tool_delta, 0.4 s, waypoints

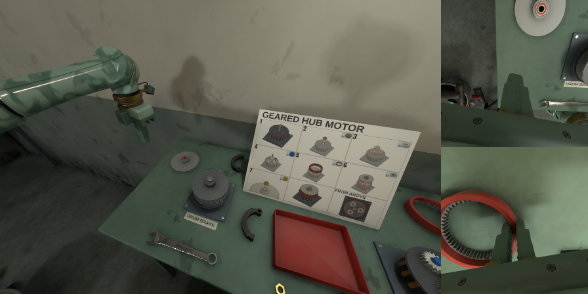R 669 451 160, 0 100 -1, -14 -1 -99, 8. L -248 289 390, -1 100 0, 87 1 -49, 0. Base. Camera 483, 0 64 77, 100 0 0

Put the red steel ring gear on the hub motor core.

R473525430500500500492 L499499500 B500500500
